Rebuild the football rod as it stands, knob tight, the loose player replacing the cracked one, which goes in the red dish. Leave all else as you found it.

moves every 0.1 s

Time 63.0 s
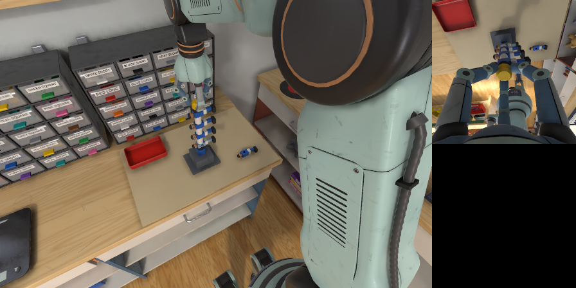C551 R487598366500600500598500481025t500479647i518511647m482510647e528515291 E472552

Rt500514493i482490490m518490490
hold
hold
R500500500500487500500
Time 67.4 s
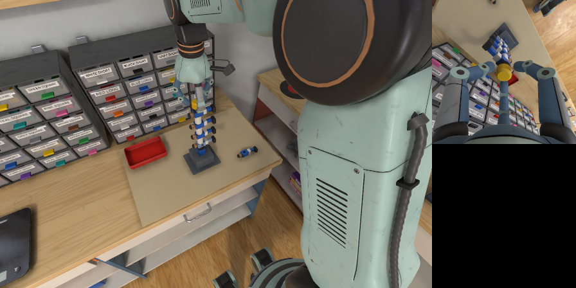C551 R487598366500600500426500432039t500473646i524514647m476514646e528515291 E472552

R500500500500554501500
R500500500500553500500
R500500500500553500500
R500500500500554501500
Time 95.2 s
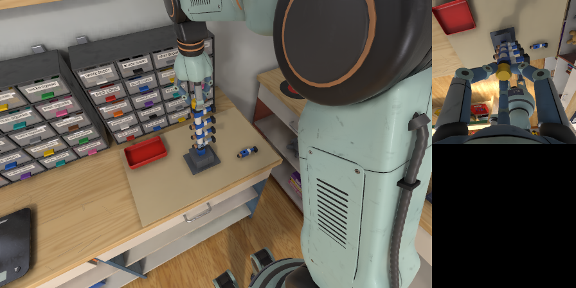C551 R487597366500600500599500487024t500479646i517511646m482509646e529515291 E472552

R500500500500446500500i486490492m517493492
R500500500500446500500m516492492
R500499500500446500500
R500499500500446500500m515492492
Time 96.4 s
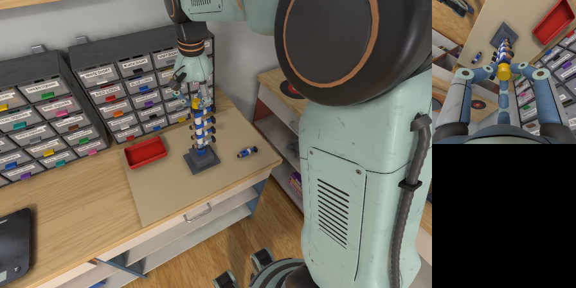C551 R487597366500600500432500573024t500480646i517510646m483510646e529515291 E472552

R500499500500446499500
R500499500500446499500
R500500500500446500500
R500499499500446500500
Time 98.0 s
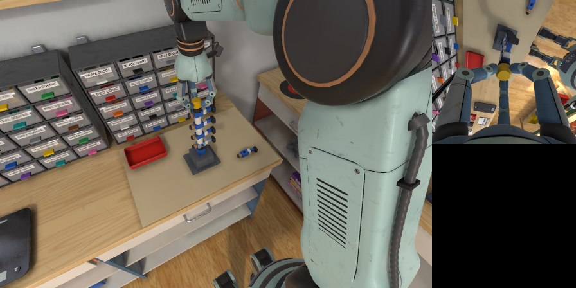C551 R487597366500600500528500404024t500480646i517510646m483510646e529515291 E472552

Rt500509496i491492495m510495495
hold
Rm509494495
Ri490493495
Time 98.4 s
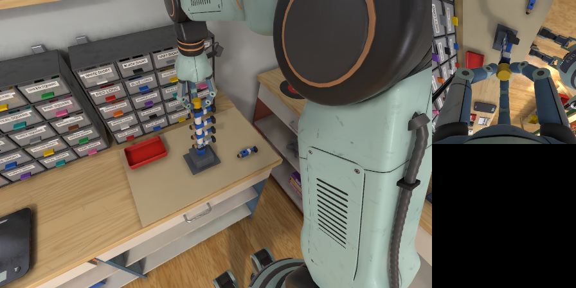C551 R487597366500600500528500404024t500480646i518509646m484510646e529515291 E472552

hold
hold
R500498500
R500496500
hold
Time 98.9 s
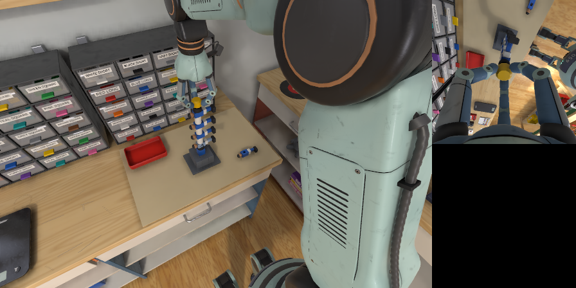C551 R487596366500600500528500404024t500480646i518509646m484510646e529515291 E472552

hold
hold
R500494500
R500488500i489494495m508493496
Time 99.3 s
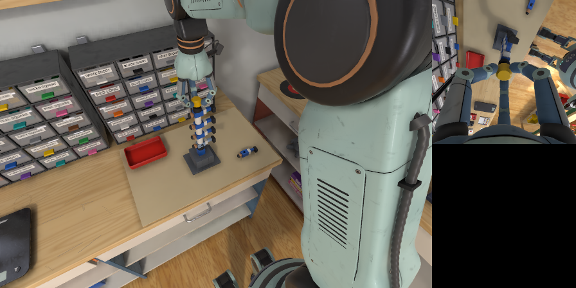C551 R487595366500600500528500404024t500480646i518509646m484510646e529515291 E472552

R500483499
R498479498500502500500
R491482493500507500500
R483490487500513500500
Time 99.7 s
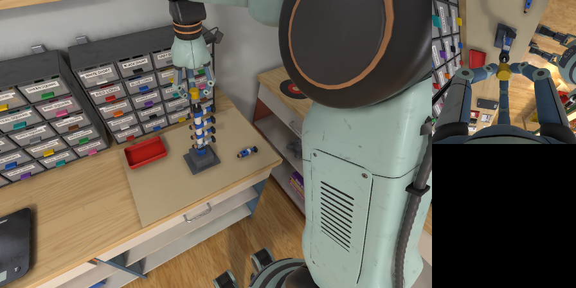C551 R485587365500600500523500403024t500480646i518510646m483510646e529514289 E472552

R478500483500517500500
R477511483500518500500
R477525483500518500500
R478536485500517501500t500510496i489493495m509493495
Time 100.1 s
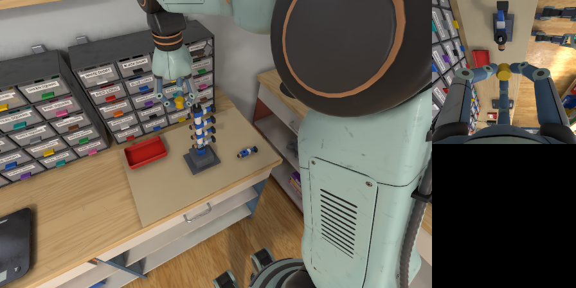C551 R476592357501600500497500400024t500480646i518510646m483509646e527514288 E472552

R480544487500515501500
R483547488499513501500t500511495i488492494m511492494
R485547488500512501500t500513494i486491492m513492493
R486547489500512500500i486490492m514491493
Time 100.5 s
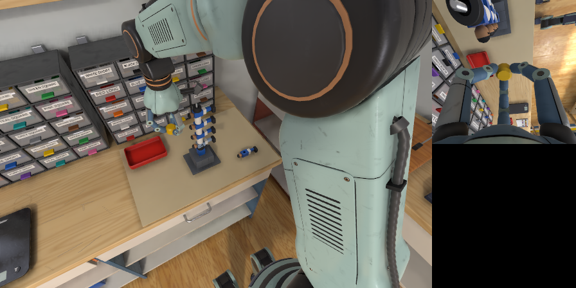C551 R468612351500600500475500403024t500480646i518510646m483509646e522517290 E472552

R486546490500511500500
R485548490500511501500t500511495i488492494m511492494
R485548489500511501500t500512494i487491493m513492493
R485547489500511501500t500513494i486491493m513491493
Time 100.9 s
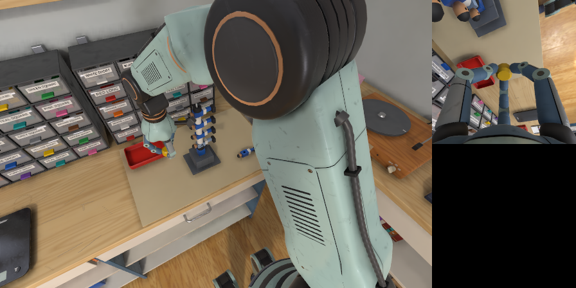C551 R462633347500600500459500409024t500480646i518510646m483509646e514522295 E472552

R485547489500511501500
R486546490500511500500
R489543492500509500500
R493539495500506501500
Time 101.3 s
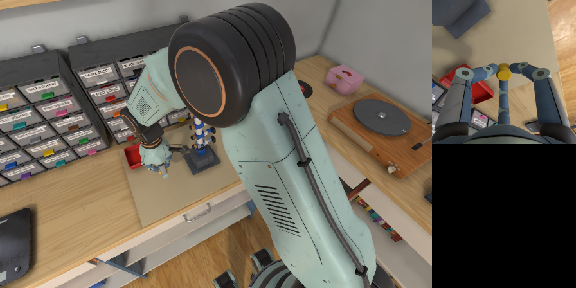C551 R456654342500600500445500416024t500480646i518510646m483509646e504531301 E472552

R497533497
R499527499
R500519500t500511495i488492494m511493494
R500511501t500509496i491493495m508494495
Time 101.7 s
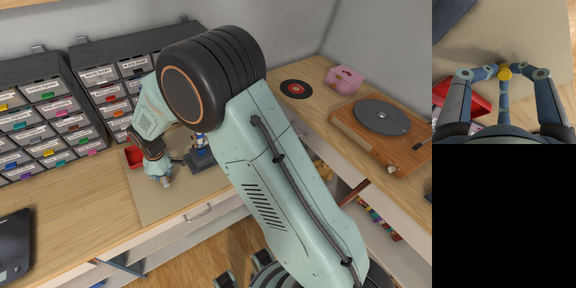C551 R455666342500600500443500418024t500480646i518510646m483509646e500537305 E472552

R500505500
R500501500m509494496
hold
hold
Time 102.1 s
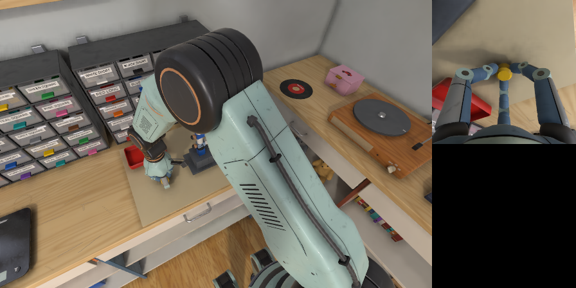C551 R455667342499600500443500417024t500480646i518510646m483510646e499538305 E472552

Rt500505498i495497498m504497498
Rt500499500i499500500m500500499
Rt500498500i502501500m498501500
Rt500496500i504502500m497502500
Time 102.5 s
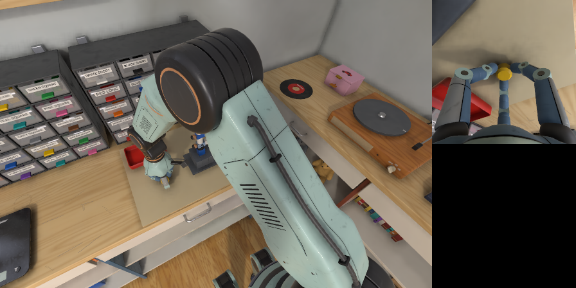C551 R455667342499600500443500418027t500478646i519511646m482510646e499538305 E472552

Rt500493500i506503500m494504500
Ri506503500
hold
hold
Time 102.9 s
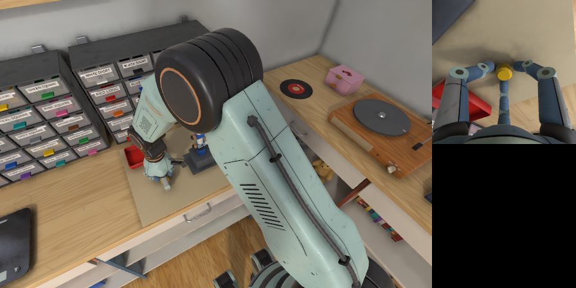C551 R455667342499600500443500417040t500471646i525514646m476514646e499538305 E472552

Rm499501500
hold
hold
R500495500t500504500i496498500m503498500
R500488500
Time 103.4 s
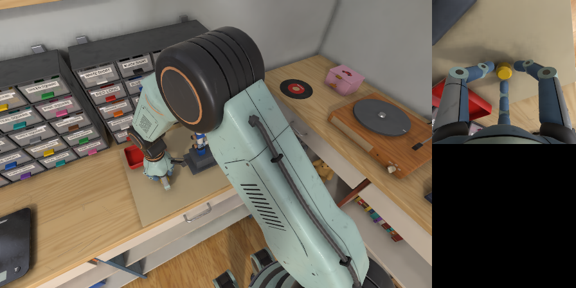C551 R455666342499600500443500418039t500473646i524513646m477514646e500537305 E472552

R500476500t500504500
R501466500500501500500i497499500m502499500
R504457502500502500500t500506498i492496497m507496497
R506451503500503500500t500502499i497499499m502499499
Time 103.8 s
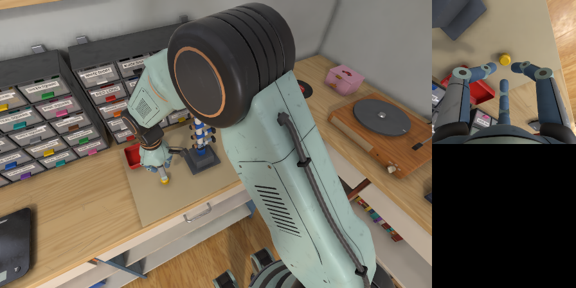C551 R456650342499600500442500419027t500478645i518511645m481511645e505530300 E472552

R507449504499504500500t500506498i492496497m507496497
R507448505499504500500t500497502i503502502m497501502
R507448505499504500500i504502502
R507449505499504500500
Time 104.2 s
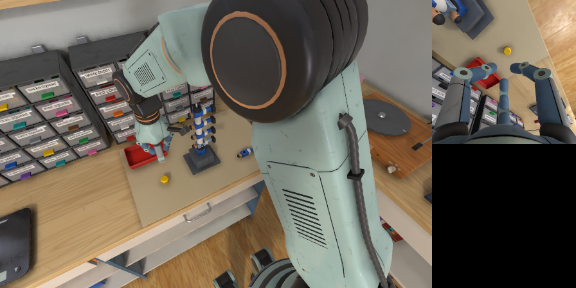C551 R459626344498600499437498423029t500477647i519511646m480511646e514521293 E472552

R507450505500504500500t500499500
R507449505500504500500
R508449504499504500500
R509450506499504501500
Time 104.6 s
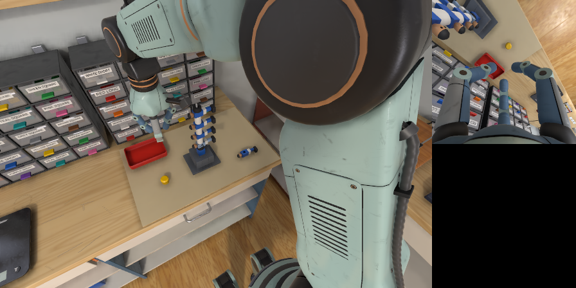C551 R462603347498600499432498427031t500476646i521512647m479512646e522516288 E472552

R514454509499506501500
R521459514499509501500
R529469520498512501500
R536480524498514501500
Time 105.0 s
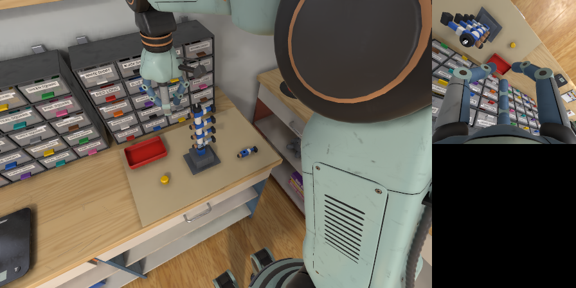C551 R473587354495600498422495438031t500476646i521512647m479512646e527513286 E472552

R540491528498515501500
R543498529498517501500
R543505529498517501500
R541510528497517501500
